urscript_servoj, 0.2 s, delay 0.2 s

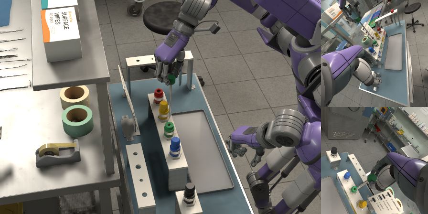R joints 147 17 -97 85 100 -68 40, 521 61 357, 0 -1 -100, 86 51 0, 22, tips 15 28 125, 24 66 126, 7 64 126, -10 42 58. L joints 144 91 -95 113 119 -83 -28, 369 332 272, -1 0 -100, -58 82 0, 40, tips 15 -19 125, 23 -74 125, 6 -75 126, -10 -40 66. Torso joints 463. Base. Camera 773 1155 1268, -15 -72 -68, -98 19 1
servoj([2.5682, 0.3011, -1.6889, 1.4802, 1.7399, -1.1861, 0.6915]) # right
rq_move(198) # right
set_thumb([0.015, 0.028, 0.125]) # right
set_index([0.024, 0.066, 0.126]) # right
set_middle([0.007, 0.064, 0.126]) # right
set_ring([-0.010, 0.042, 0.058]) # right
servoj([2.5156, 1.5907, -1.6506, 1.9712, 2.0742, -1.4472, -0.4806]) # left
rq_move(148) # left
set_thumb([0.015, -0.019, 0.125]) # left
set_index([0.023, -0.074, 0.125]) # left
set_middle([0.006, -0.075, 0.126]) # left
set_ring([-0.010, -0.040, 0.066]) # left
set_torso([0.463])
set_base([0.000, 0.000, 0.0000])

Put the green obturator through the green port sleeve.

servoj([2.5410, 0.3010, -1.7033, 1.5216, 1.6953, -1.1505, 0.7370]) # right
rq_move(238) # right
set_thumb([0.016, 0.036, 0.123]) # right
set_index([0.023, 0.061, 0.124]) # right
set_middle([0.007, 0.060, 0.124]) # right
servoj([2.5158, 1.5912, -1.6504, 1.9708, 2.0751, -1.4470, -0.4810]) # left
set_thumb([0.015, -0.020, 0.125]) # left
set_index([0.023, -0.075, 0.126]) # left
